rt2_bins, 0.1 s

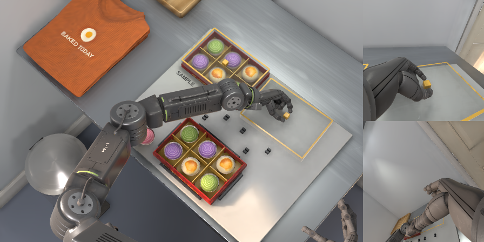R 518 -109 1135, 2 100 -3, 100 -2 5, 81, tips 13 -10 103, 18 89 104, 3 90 105, -11 90 102, -24 88 86. L 711 210 852, 19 -70 -69, -97 -26 0, 12, tips 13 -22 104, 13 -58 105, 5 -36 62, -8 -34 55, -17 -33 50. Camera 155 -202 2333, 18 35 -92, 82 -57 -5

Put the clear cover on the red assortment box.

0 128 128 128 128 128 128 0 128 128 128 128 128 128 128 128 128 128 128 128 128 128 128 128 128 128 128 128 128 230 128 128 128 128 129 128 128 128 128 128 128 128 128 128 128
